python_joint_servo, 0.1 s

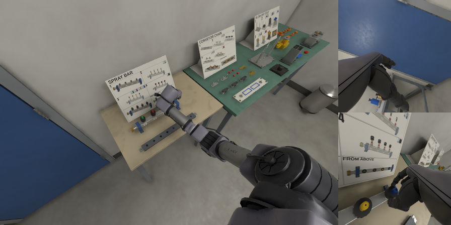R joints 21 21 77 -14 -82 64, 531 -525 940, -1 0 -100, 35 -94 0, 19, tips 13 23 124, 23 70 126, 5 44 64, -12 42 57, -28 40 51. L joints -10 24 110 154 41 -161, 503 376 929, 42 55 -73, -89 9 -45, 96, tips 15 12 123, 26 -105 124, 5 -106 125, -16 -106 122, -40 -102 103. Torso joints 554. Base. Head -53 56. Camera 203 -56 1655, 34 -44 -83, -80 -60 0
right.servo_j([0.362, 0.361, 1.335, -0.246, -1.432, 1.124])
right.gripper.move(0.019)
right.move_thumb(0.013, 0.023, 0.124)
right.move_index(0.023, 0.070, 0.126)
right.move_middle(0.005, 0.044, 0.064)
right.move_ring(-0.012, 0.042, 0.057)
right.move_little(-0.028, 0.040, 0.051)
left.servo_j([-0.172, 0.422, 1.919, 2.693, 0.718, -2.806])
left.gripper.move(0.096)
left.move_thumb(0.015, 0.012, 0.123)
left.move_index(0.026, -0.105, 0.124)
left.move_middle(0.005, -0.106, 0.125)
left.move_ring(-0.016, -0.106, 0.122)
left.move_little(-0.040, -0.102, 0.103)
torso.move(0.554)
base.move(0.000, 0.000, 0.000)
head.move(-0.923, 0.979)

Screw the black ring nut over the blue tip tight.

right.servo_j([0.249, 0.476, 1.470, 0.033, -1.244, 0.758])
right.gripper.move(0.018)
right.move_thumb(0.014, 0.023, 0.124)
right.move_index(0.022, 0.069, 0.126)
right.move_middle(0.005, 0.042, 0.072)
right.move_ring(-0.012, 0.039, 0.064)
right.move_little(-0.028, 0.039, 0.055)
left.servo_j([-0.172, 0.419, 1.919, 2.689, 0.717, -2.806])
